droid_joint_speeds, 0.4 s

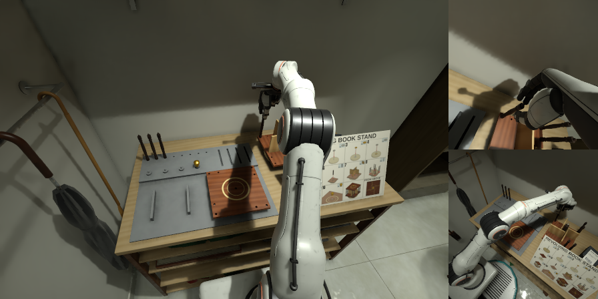R joints 20 41 58 -6 51 -27, 830 -234 1036, 0 -1 -100, 98 -18 0, 28, tips 21 42 177, 34 91 178, 9 91 178, -14 57 94, -30 56 85. Torso joints 495. Base. Camera 25 139 1568, 72 -14 -67, -19 -98 0

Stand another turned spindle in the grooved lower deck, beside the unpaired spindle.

[-0.06, -0.07, -0.09, -0.12, 0.19, 0.05, 0.79, 0.000, 0.000, 0.000, 0.000, 0.000, 0.000, 0.000, 0.000, 0.000, 0.000, 0.000, 0.000, 0.000, 0.000, 0.000, 0.000, 0.000, 0.000, 0.000]
